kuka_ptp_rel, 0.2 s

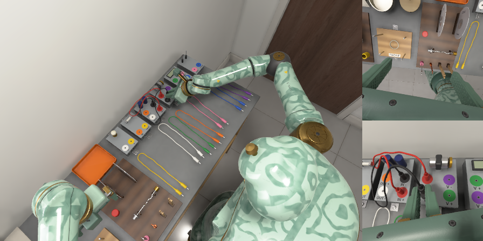R joints 102 47 -103 104 -143 53 40, 643 -179 91, 65 24 -72, 36 -93 1, 11. L joints -4 125 37 111 164 -112 75, 416 329 314, 0 0 -100, 0 -100 0, 110. Torso joints 238. Base. Camera 215 219 974, 30 -34 -89, -74 -67 0

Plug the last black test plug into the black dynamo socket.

R: PTP_REL {A1 -1.47, A2 -0.54, A3 -0.48, A4 -0.87, A5 -1.73, A6 -1.29, A7 1.53}
R: GRIP(0.0)
L: PTP_REL {A1 0.32, A2 -0.04, A3 -0.06, A4 -0.05, A5 0.24, A6 -0.26, A7 0.05}
SET_torso({t1 -1.2})
